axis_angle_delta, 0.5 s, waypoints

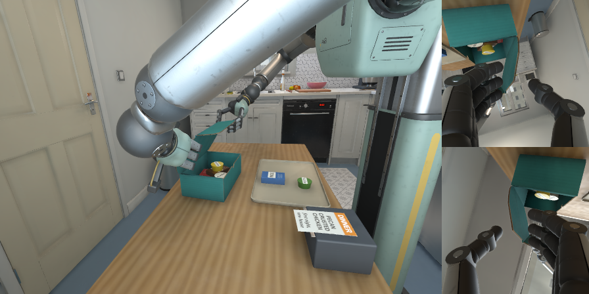R 459 -167 177, 53 71 -46, -84 42 -33, 36, tips 0 -28 145, 23 26 147, 0 26 147, -23 26 147. L 566 188 182, 7 -89 -46, 94 -10 33, 36, tips 0 28 145, 23 -26 147, 0 -26 147, -23 -26 147. Base. Camera 425 684 359, 6 -95 -32, -100 -5 -4

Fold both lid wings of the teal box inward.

right position: 0.0 -0.2 -0.1; rotation: 0.17 0.89 -0.42 2.4; gripper: 3.7; thumb: 0.0 -0.1 0.0; index: 0.0 0.0 0.0; middle: 0.0 0.0 0.0; ring: 0.0 0.0 0.0
left position: 0.2 0.0 -0.3; rotation: 0.45 0.86 0.26 2.1; gripper: 3.6; thumb: 0.0 0.0 0.0; index: 0.0 0.0 0.0; middle: 0.0 0.0 0.0; ring: 0.0 0.0 0.0
base: 0.0 0.0 0.0
